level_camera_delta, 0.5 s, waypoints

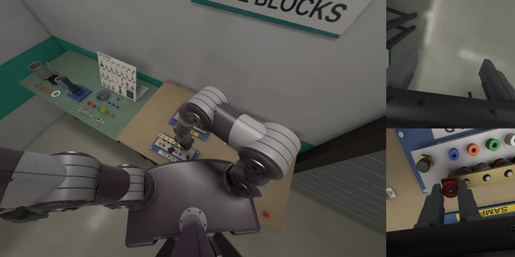R -45 758 277, 0 100 0, -86 0 52, 24. L -491 550 6, 1 100 0, -37 1 -93, 94. Base. Camera 859, 0 89 46, 100 0 0

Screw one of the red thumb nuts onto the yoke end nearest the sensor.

R499500499500634501476 L500500500 B500500500
